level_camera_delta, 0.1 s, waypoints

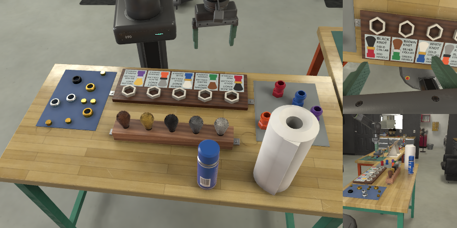R 94 562 741, 0 100 0, -100 0 -6, 97. Camera 1566, -5 77 64, 100 6 0

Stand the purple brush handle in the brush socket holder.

R560525474500499500452
